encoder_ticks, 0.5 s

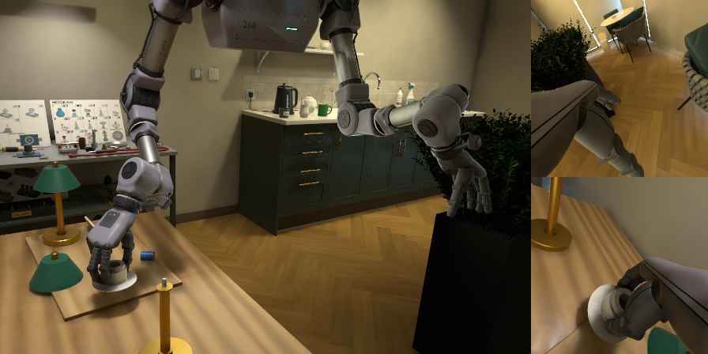R joints -33 14 91 -30 -41 80, 235 -427 839, 0 0 -100, 64 -77 0, 43, tips 14 17 124, 23 75 125, 5 76 125, -12 41 58, -27 38 53. L joints 19 2 92 147 101 -91, 534 282 1016, 19 -4 -98, 8 -100 5, 96, tips 15 12 123, 26 -105 124, 5 -106 125, -16 -106 122, -40 -102 103. Torso joints 660. Base. Camera 1093 -501 1303, -86 43 -27, 43 90 5
1677,2208,3081,1704,1579,2958,43,14,17,124,23,75,125,5,76,125,-12,41,58,-27,38,53,2261,2069,3089,3715,3197,1010,96,15,12,123,26,-105,124,5,-106,125,-16,-106,122,-40,-102,103,660,0,0,2048

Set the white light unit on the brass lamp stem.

1667,2212,3106,1716,1563,2948,29,17,39,119,22,64,124,5,65,122,-12,42,56,-27,39,51,2261,2069,3089,3714,3197,1010,96,15,12,123,26,-105,124,5,-106,125,-16,-106,122,-40,-102,103,660,0,0,2048
